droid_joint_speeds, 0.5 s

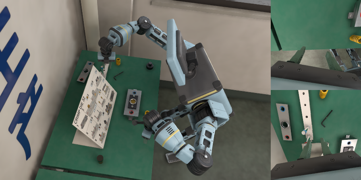R joints 154 34 -115 76 -64 91 136, 594 -250 1009, 0 0 -100, -99 15 0, 31. L joints 154 60 -104 121 -70 94 26, 422 278 975, 0 1 -100, -55 -83 -1, 70. Torso joints 327. Base. Camera 679 842 2260, -16 -57 -81, -98 18 6

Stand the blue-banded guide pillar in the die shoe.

[-0.07, -0.05, -0.03, -0.37, -0.01, 0.07, -0.02, 0.72, 0.00, 0.00, 0.00, 0.00, 0.00, 0.00, 0.00, 0.37, 0.000, 0.000, 0.000, 0.000]
